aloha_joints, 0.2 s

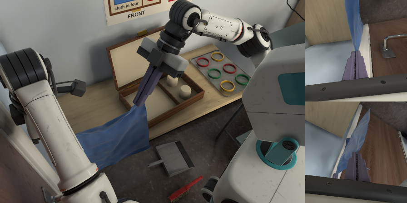R joints 127 5 -79 63 -52 82 157, 431 136 1145, 8 58 -81, -100 -1 -10, 2. L joints 141 35 -113 49 -70 112 -101, 518 376 1141, 20 6 -98, -91 37 -16, 2. Torso joints 198. Base. Camera 133 433 1652, 41 -49 -77, -75 -66 2
[2.462, 0.608, -1.970, 0.861, -1.216, 1.961, -1.759, 0.01, 2.210, 0.091, -1.386, 1.092, -0.913, 1.437, 2.744, 0.02, 0.198, 0.000, 0.000, 0.000]

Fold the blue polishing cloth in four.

[2.462, 0.608, -1.970, 0.861, -1.216, 1.961, -1.758, 0.01, 2.210, 0.091, -1.386, 1.092, -0.913, 1.437, 2.744, 0.02, 0.198, 0.000, 0.000, 0.000]
